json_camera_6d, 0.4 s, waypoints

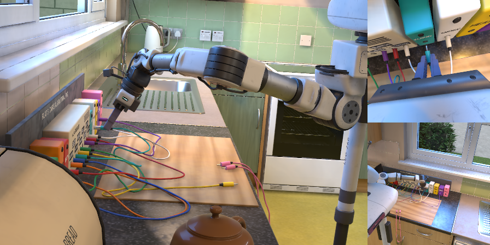R -226 8 1619, -54 83 18, -2 -22 97, 10. Base. Camera 456, 7 -97 -22
{"arm": {"position": [-0.226, 0.008, 1.619], "rotation": [-0.844, -0.518, -0.138, -0.021, -0.225, 0.974], "gripper": 0.010}, "base": [0.000, 0.000, 0.000]}

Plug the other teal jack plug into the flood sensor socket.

{"arm": {"position": [-0.229, 0.014, 1.619], "rotation": [-0.844, -0.520, -0.130, -0.011, -0.225, 0.974], "gripper": 0.000}, "base": [0.000, 0.000, 0.000]}
